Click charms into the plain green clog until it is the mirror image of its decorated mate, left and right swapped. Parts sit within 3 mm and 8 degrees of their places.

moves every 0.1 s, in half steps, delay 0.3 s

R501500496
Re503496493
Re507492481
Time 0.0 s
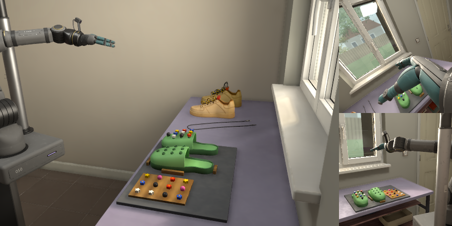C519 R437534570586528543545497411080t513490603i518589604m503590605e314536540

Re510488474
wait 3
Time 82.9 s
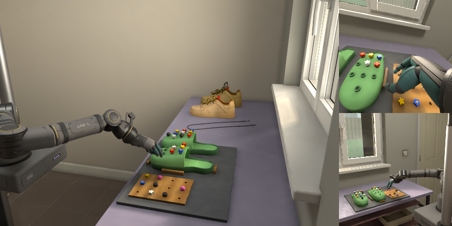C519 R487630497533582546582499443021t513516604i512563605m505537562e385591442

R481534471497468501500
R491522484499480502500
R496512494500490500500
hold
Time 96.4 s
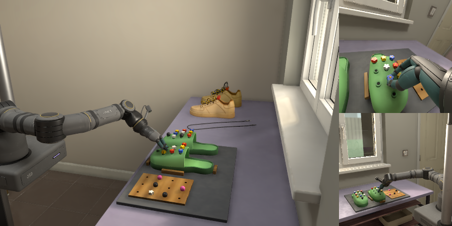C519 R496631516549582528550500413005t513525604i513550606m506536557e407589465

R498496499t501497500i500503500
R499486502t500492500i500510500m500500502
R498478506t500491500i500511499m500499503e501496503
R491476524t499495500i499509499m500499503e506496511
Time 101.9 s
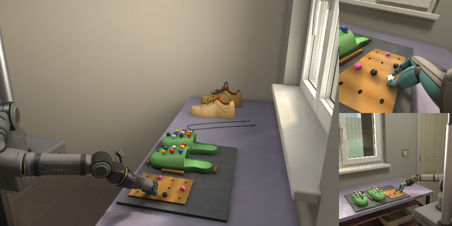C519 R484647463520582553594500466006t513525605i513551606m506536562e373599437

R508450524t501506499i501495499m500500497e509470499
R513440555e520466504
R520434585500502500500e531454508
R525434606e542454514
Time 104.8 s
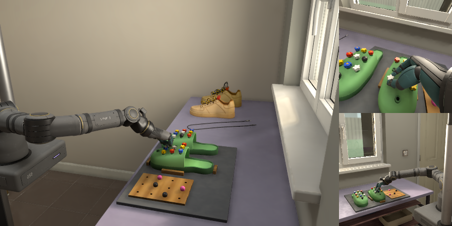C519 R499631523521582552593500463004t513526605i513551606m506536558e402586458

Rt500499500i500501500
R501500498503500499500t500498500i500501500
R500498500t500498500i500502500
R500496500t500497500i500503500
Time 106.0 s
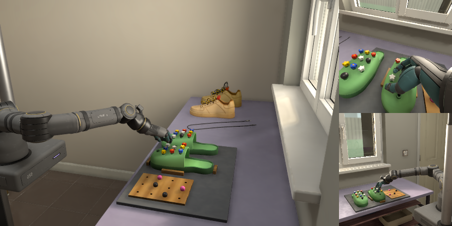C519 R495628525522581554593500462022t513515604i513563605m506536560e400584456

R498534499t500501500i499500500
R499542502
R501540503
hold
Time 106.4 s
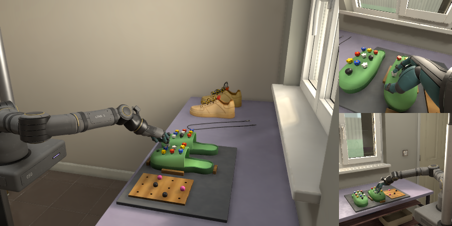C519 R493630526523581554593499462022t513515605i514563605m506536562e400584455

Ri496499501
hold
Ri495500501
R500532504
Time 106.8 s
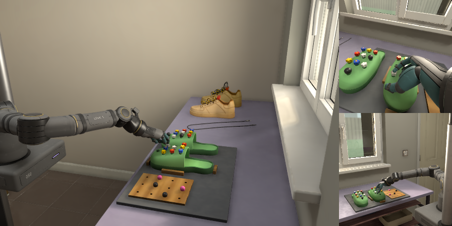C519 R493630525525580554593496463021t513516605i516563605m506536562e399585455

R500504504i494500501e503502503
R501474503i494500501
R501462496501504509500
R499458480500510504500i496499500
R496470449501516503500i500500499
R496484417499520502500i501500499
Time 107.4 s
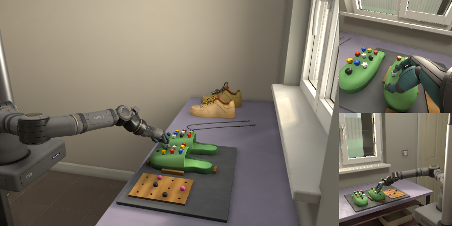C519 R492629526524581554593498463021t513516605i513563606m506536562e399585455

R497498392502524501500
R495508380500524500500i501500500e451504455
R495516376500524500500e452510458
R496522374500524500500e456514464
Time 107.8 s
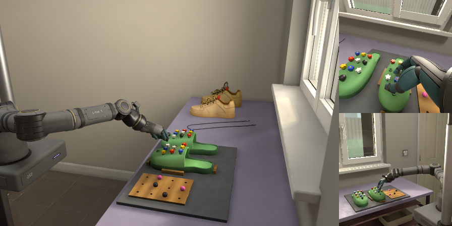C519 R493624519526581552590500456021t513516605i512563605m506536562e397581453

R497526376500524500500e459510469
R497530376500524500500e460514471
R497534376500524500500e463516475
R497538376500524500500e466518478
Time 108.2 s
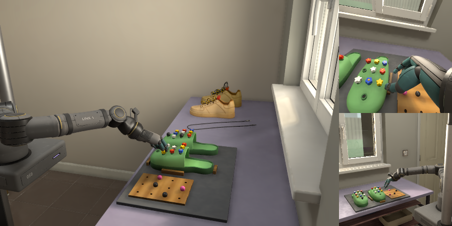C519 R492626499533581548583500444021t513516605i512563605m506536562e389582446

R496540378500524500500e469520481
R496544385500524500500e472522485
R496544402500526500500e485528490
R498542424500524500500
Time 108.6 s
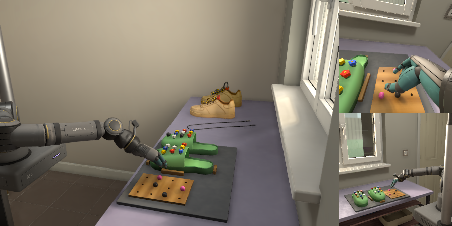C519 R492631478540581543574500433021t513516605i512563605m506536562e382585441

R497532452500520500500
R499524474500512500500
R500512489
hold
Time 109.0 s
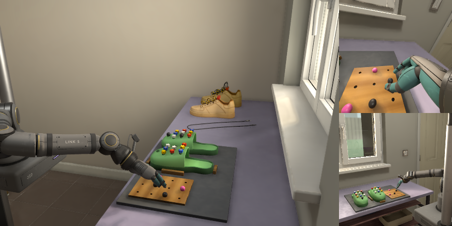C519 R492638460545581537564500423021t513516605i512563605m506536562e379589439

hold
hold
R511512511t500504500i500497500
R521522517t500506500i500495500
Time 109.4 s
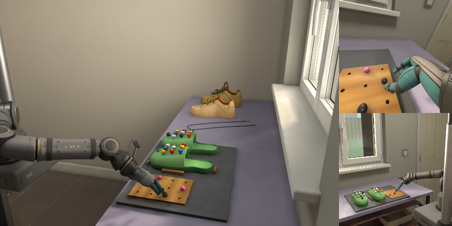C519 R492642457547581535559500420021t513516605i512563605m506536562e379591439

R526532521i500495500
R521532517t500505500i500494500
R513522511t499505500i500494500
Rt499505500i500494500
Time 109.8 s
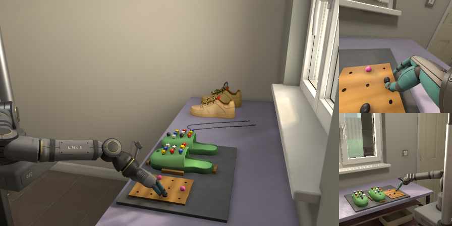C519 R494644459547581535559500420016t513519605i513560605m506536562e380591439

Rt500505500i501494500
Rt500506500i501494500
Rt500507500i500499500
Rt500504499i500497499
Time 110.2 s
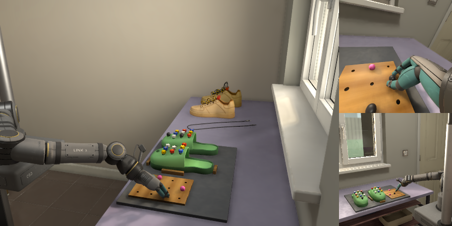C519 R496647461547581535559500420008t513524605i513554606m506536562e383594441

Rt500508497i501492497m500500499
Rt501510496i502489496m500500497
R501486498i502490497
R501470503t500509498i501492498m500500497
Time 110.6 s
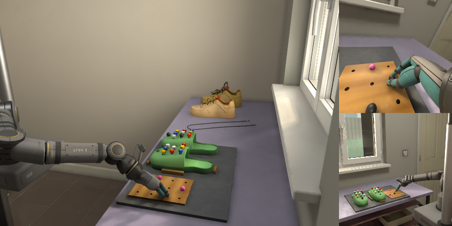C519 R496647461547581535559500420006t513526606i513553606m506536562e383594441

R505448526t500506499i501495499m500500497
R509438553i500495499
R516432586
R519432604e544474530
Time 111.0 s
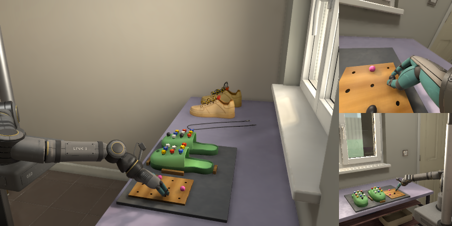C519 R496645461547581535559500420005t513526605i513551605m506536559e383593441

R522434620
R524438625
R523444627
R524448630e564478568
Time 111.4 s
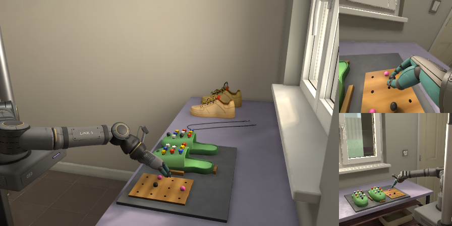C519 R499634475547581535559500420005t513526605i513552606m506536557e388588444

R524456632e563484574
R523466634e564494583
R523482627500500500500
R519506615
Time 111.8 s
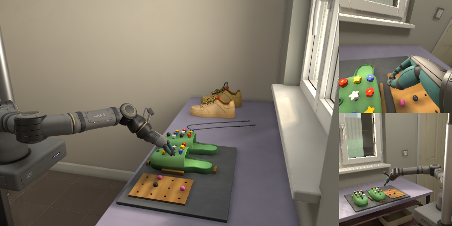C519 R503625496547581535559500419005t513526605i513552606m506536557e398583453

R515526583i501493498
R508536550
R503530520500500500500
R500518504
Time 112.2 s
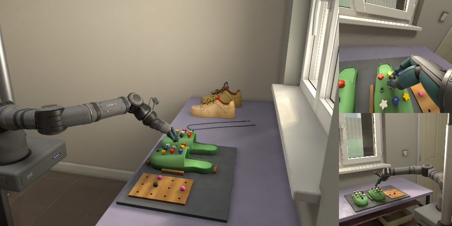C519 R506622517547581535559500419005t513526605i513552606m506536557e407582467

R500508500
hold
hold
hold
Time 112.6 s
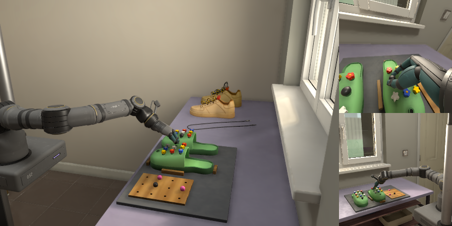C519 R507627522547581534559500419005t513526605i513552606m506536557e410584472

R499500497
R499504497
R499508497
R500512500
R500510500
hold
